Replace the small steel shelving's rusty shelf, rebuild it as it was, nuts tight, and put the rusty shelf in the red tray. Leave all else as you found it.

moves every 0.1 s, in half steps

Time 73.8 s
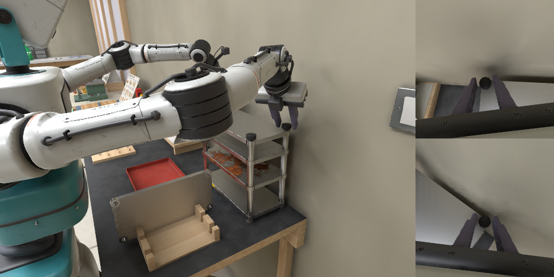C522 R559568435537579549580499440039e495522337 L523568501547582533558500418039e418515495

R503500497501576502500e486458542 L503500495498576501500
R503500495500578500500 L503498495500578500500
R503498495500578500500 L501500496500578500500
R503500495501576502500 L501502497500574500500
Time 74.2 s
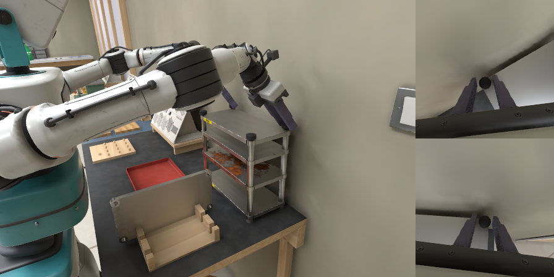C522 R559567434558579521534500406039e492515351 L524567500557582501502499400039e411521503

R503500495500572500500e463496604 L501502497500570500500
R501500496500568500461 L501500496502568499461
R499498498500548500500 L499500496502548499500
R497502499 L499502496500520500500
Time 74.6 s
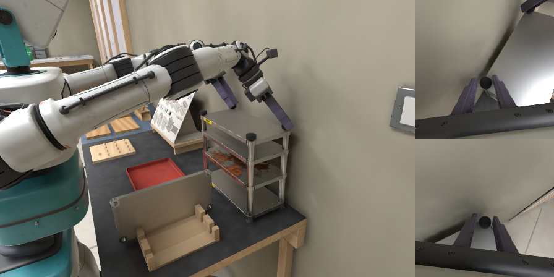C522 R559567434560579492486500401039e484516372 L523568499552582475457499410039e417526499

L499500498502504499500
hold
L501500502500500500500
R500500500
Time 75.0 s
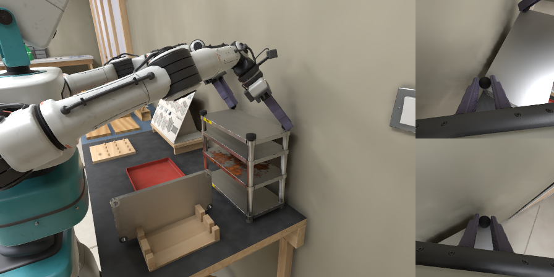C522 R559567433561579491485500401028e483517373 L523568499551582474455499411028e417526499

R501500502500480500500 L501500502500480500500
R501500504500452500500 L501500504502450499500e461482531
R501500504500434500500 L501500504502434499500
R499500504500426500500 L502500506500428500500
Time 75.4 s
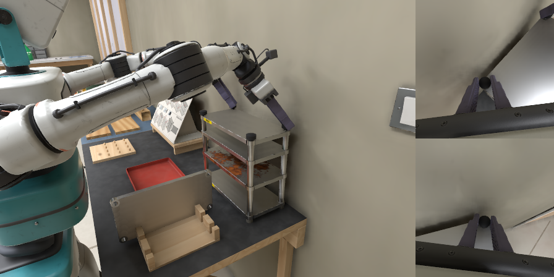C522 R559567434561579510516500401028e490514358 L524568499557582491485500401028e411523503

R499500504500432500500e525504411 L500500506500434500500
R499500503500460500500 L499500504500462500500
hold
hold
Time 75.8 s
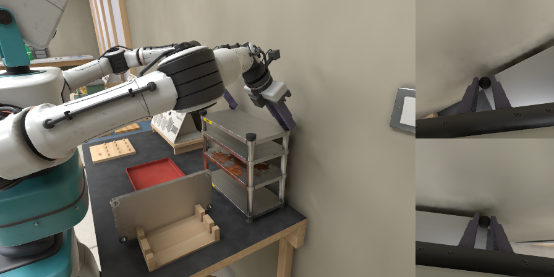C522 R559567434555579528546500411028e493515346 L524568500557582509516500401028e411519502

hold
R501500502500464500500 L501500502500464500500
R497500505500430500500 L499500504501430502500e536464460
R497500503503422501500 L499500504501422502500
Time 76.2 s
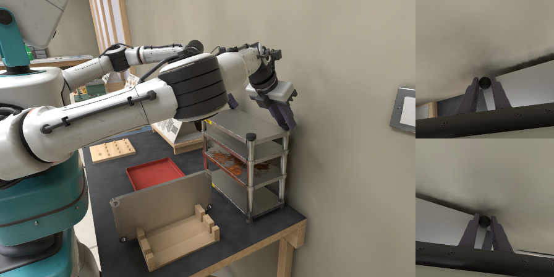C522 R559567435545579541567500426028e495518340 L524567500552582523541500409028e414515498

R497500503500426500500 L497500505500424500500
R497500503499428498500 L497500505500428500500
R497500503500432500500 L497502505500432500500
R496500501500444500511 L497500503500446500511
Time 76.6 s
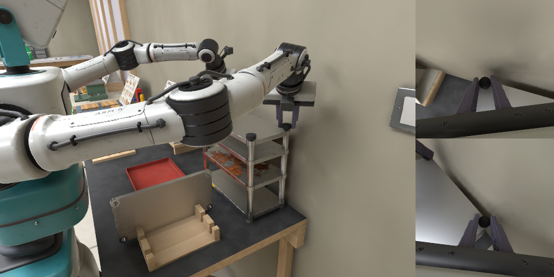C522 R558567435516579559596501472028e496526342 L523567501532582547583500444028e428514483

R497500503499472498500 L499500503500472500500
hold
R500500500502500499500
hold
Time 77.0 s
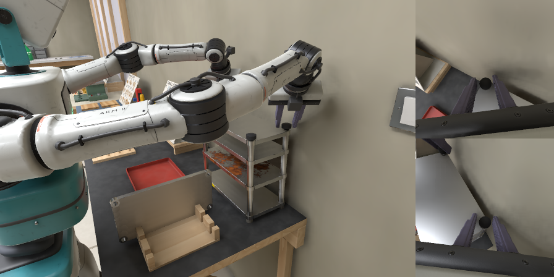C522 R557567436509579561599500485039e495527346 L523567502526582551590500455039e431515478

R501502497500500500500 L501502497
R502500499498510501500 L499502498500510500500e488490514
R504500501498536501500e503484461 L502500499500534500500e462482545
R504500499499556498500 L502498499500556500500
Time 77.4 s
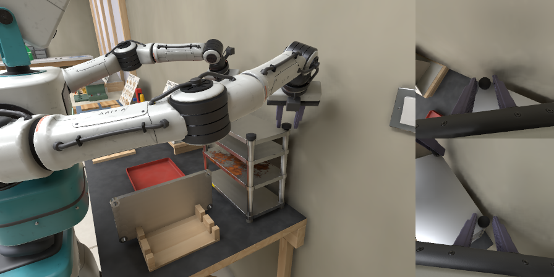C522 R558567435516579559596500473039e496526342 L523568501531582548583500445039e428513482

R499500498500564500500 L501498497500564500500
R502498499501570502500 L503500495497570499500
R506500498500574500500 L503502495498574501500
R503500497500576500500e486458542 L501502497500576500500e453524550
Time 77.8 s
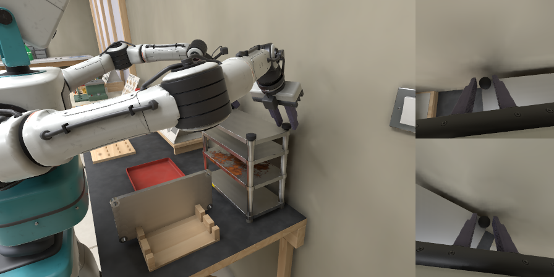C522 R559567435544579542570499428039e495518339 L523568500551582525544500410039e415515498

R503500495502578499500 L503500495500578500500
R503498495500578500500 L501500496500578500500
R503500497501576502500 L501500497500574500500
R501500497500572500500e462500606 L501500497500570500500
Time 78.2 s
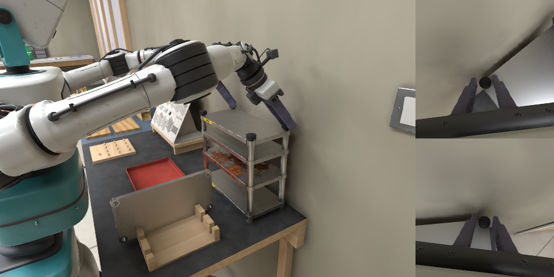C522 R560567434560579511518500402039e490514357 L524567500557582493488500401039e411523503

R500502494500566500461 L501502496500568500461
R499498496500544500500 L499502496499546498500
R497500499500518500500 L499500496502518499500
hold
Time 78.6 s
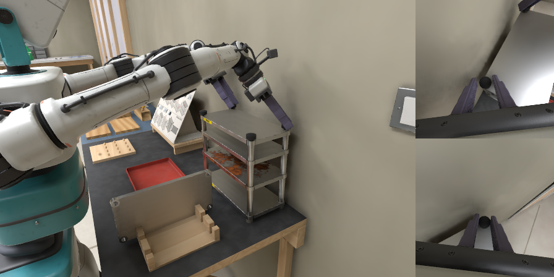C522 R559567433560579490484500401028e483516373 L523568499551582474455499411039e417526499

hold
hold
R500500500500496500500 L501500502500498500500
R501500502500476500500 L501500504500476500500
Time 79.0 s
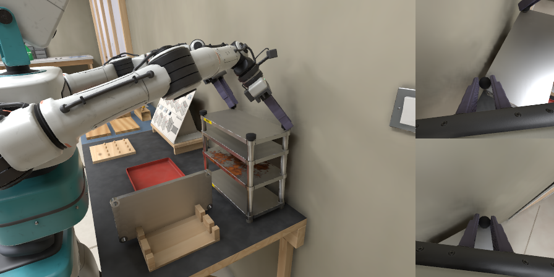C522 R559567433561579491485500401028e484516372 L523567499551582474456500410028e417526499

R501500504500448500500 L501500504500448500500e461482529
R499500504500432500500e538480394 L501500504500432500500
R499502504500426500500 L500502506500428500500
R499502504500424500500 L500502506500424500500
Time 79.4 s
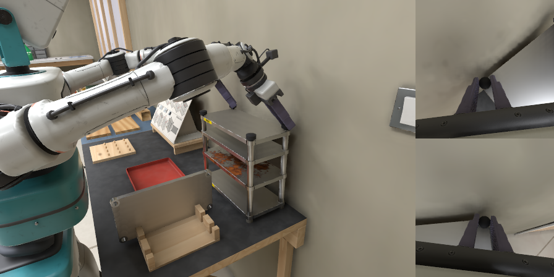C522 R559567434558579520532500405028e491513351 L524567499557582501501500400028e410520503

R497502505501422502500 L500502506498420501500e524458469
R497502503500420500500 L497502505498420501500
R497502503500422500500 L497502505500422500500
R497502503500426500500 L497502505498424501500
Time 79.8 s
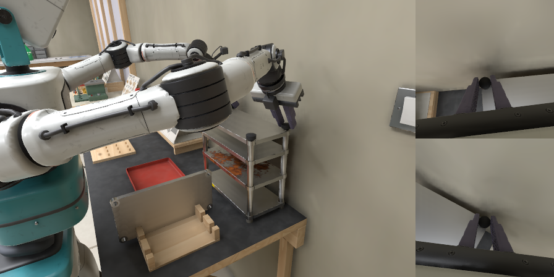C522 R559567435536579550580500440028e495521337 L523567500547582533557500418028e418513494

R497502503500430500500 L497502505498428501500
R496500501497434499511 L497502505500434500511
R496502501499452498500 L497502503500452500500
hold
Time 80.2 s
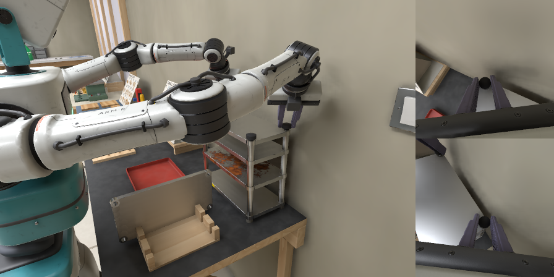C522 R558567435510579561599501483028e495527345 L523567501526582551589500454035e431514478

hold
hold
R504498499500518500500 L504500499500518500500e479486521
R506500498500544500500e504480453 L506500498500544500500
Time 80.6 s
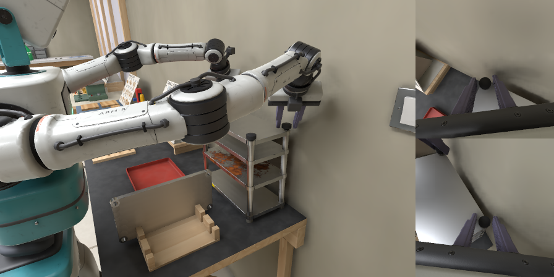C522 R558567435512579560598500479039e496527344 L523568501528582550587500450039e430513479

R502498499500558500500 L501498497499558498500
R500498500500564500500 L499498496499566498500
R504500499500570500500 L503498497500572500500
R503502497500576500500 L503502497498574501500
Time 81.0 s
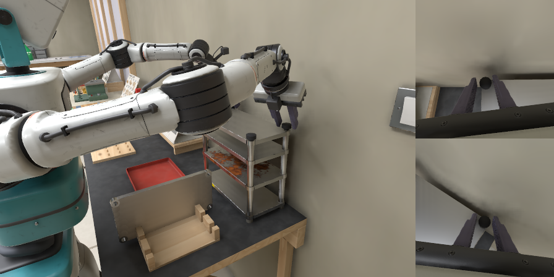C522 R559567435540579547577500436039e495519338 L523567501549582531553500415039e417513495

R503500497501578502500e483456553 L503502495498576501500e456526547
R503498497501578502500 L501500496500578500500
R503498495500578500500 L501498496500578500500
R502502493500574500500 L501502496500574500500
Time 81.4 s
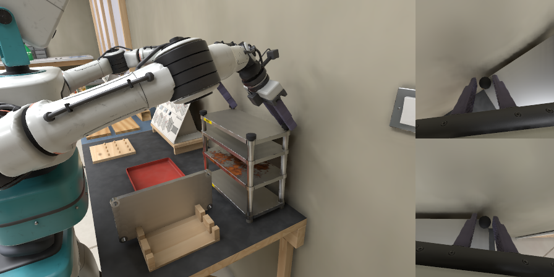C522 R559567434559579517528500404039e491512353 L523567499557582498497499400039e410521503

R503500495500570500500 L501502497500570500500
R501500496500562500461 L501500496502562499461
R497502499500536500500 L499500496501536497500
R497500499500512500500 L499500498502512499500
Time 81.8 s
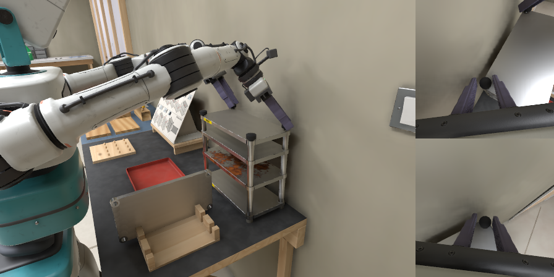C522 R559567433561579491486500401039e483516373 L523567499552582474456499410039e417526499

hold
hold
hold
R501500502500492500500 L501500502500492500500
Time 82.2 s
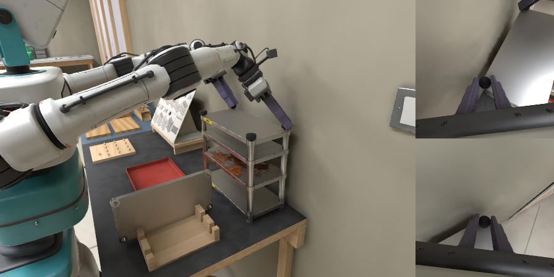C522 R559567433561579491485500401028e483516373 L523567499551582474455500411029e417526499

R503502501500468500500e523478445 L501500504500468500500e472486523
R501502504500442500500 L501500504500444500500
R499502504500430500500 L501500504500430500500
R499502504500424500500 L502500506500424500500
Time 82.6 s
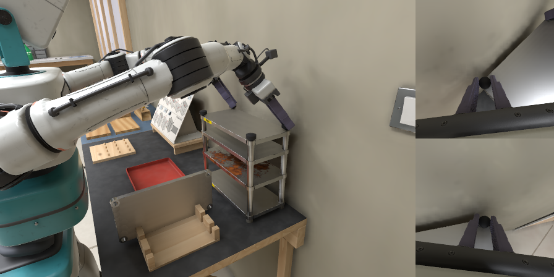C522 R559567434560579513522500402028e490512355 L524567499557582495491500400029e411521503

R499502504500420500500e528514408 L500500506498422501500
R497502505500420500500 L500502506498420501500
R497502505500422500500 L499502504500420500500e543464449
R497502503500424500500 L497502505500424500500
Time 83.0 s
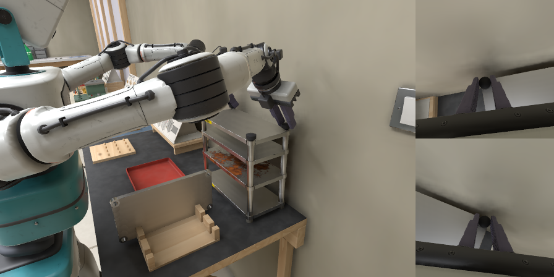C522 R559567435542579545573500432028e495518338 L523567500550582528549500413029e416513496

R497502503500426500500 L497502505498426501500
R497500503497430499500 L497502505498430501500
R497500503499436498511 L497502505500438500511
R499502503500460500500 L499502503499460498500
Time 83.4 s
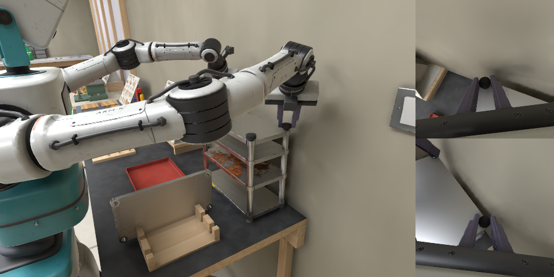C522 R558567435512579560598501479028e496526343 L523567501528582549586500450029e429513480

R499502503499486498500
hold
hold
L502500499
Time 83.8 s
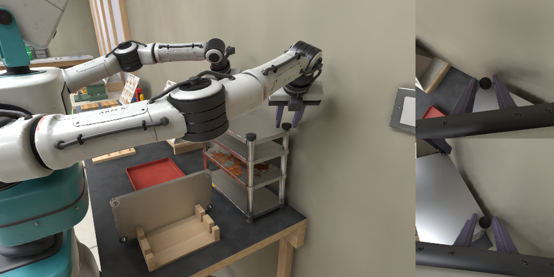C522 R558567435509579561599500485039e495527346 L523568501526582551590500456040e431514477

R501498497500504500500 L500498500500504500500
R504498499500526500500 L502498499500526500500e477484532
R504500501500550500500 L503500497500550500500
R502500499500562500500 L501500497500562500500
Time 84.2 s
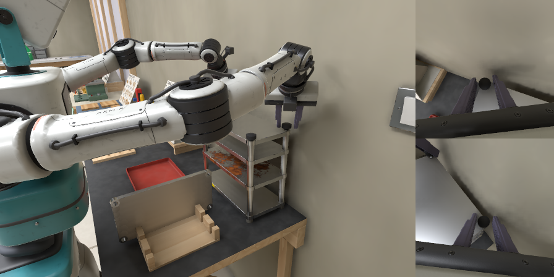C522 R558567435521579558594500466039e496525340 L523568501535582545579500439040e426512485

R502498499500570500500 L501498497500570500500
R503500497501576502500 L503500497500576500500e439512567
R501500497501580502500 L503502495498580501500
R503500495500574500461 L501500496498574501461
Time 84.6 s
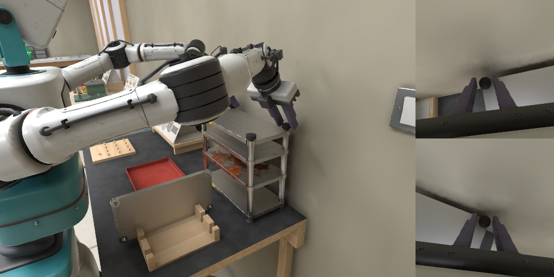C522 R559567435549579538561500421039e494517341 L524567500554582519533500406040e413515499

R503498497500544500500 L500500500499544498500
hold
R501500497
R500500500500500500500
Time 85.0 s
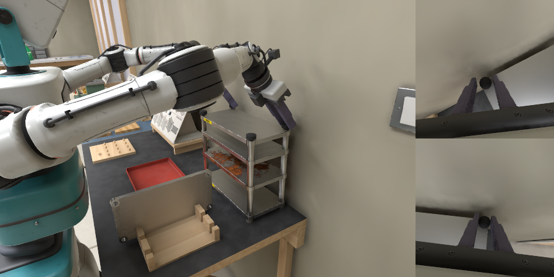C522 R559567434555579528545500411029e493515346 L524567500557582508515500401040e410518502

hold
hold
hold
hold
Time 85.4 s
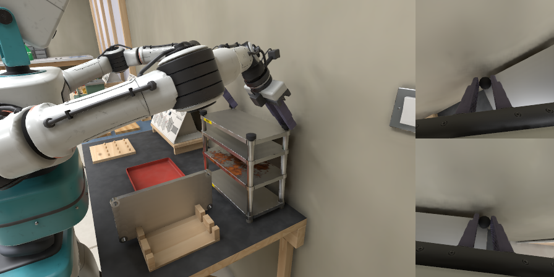C522 R559567434555579527545500411029e493515347 L524567500557582508515500401028e411518502

hold
R500500500500494500500 L501500502500494500500
R498500501500472500500 L501500502500470500500
R497500503500448500500 L499500503501448502500e524468469
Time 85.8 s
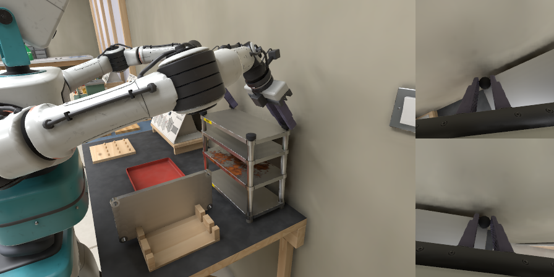C522 R559567435552579532553500415029e494516344 L524567500556582514525499403027e412516501

R497500503501438502500 L499500503501440502500
R497500503500438500500 L499500504500438500500
R497500503500438500500 L497500505500438500500
R498500501500438500500 L497498503500438500500
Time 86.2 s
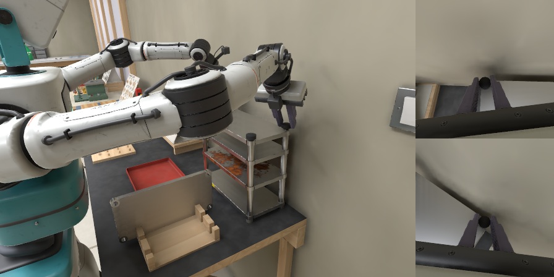C522 R558567435531579553586501449029e496523338 L523567501543582537566500425027e421511491

R498500501499438498500 L497500503500438500500
R498500501499444498500 L497500503500444500500
R498500501499466498500 L498498501500468500500
R498498501 L500498500500490500500
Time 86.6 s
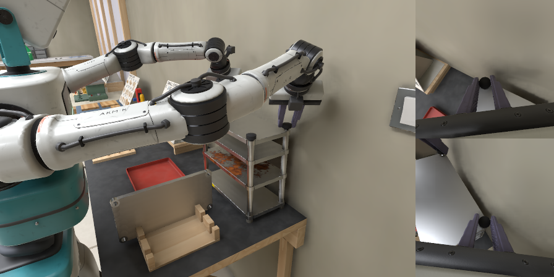C522 R558567435509579561599501485029e495527346 L523567501526582551589500455027e431513477

hold
hold
hold
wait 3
L499500498
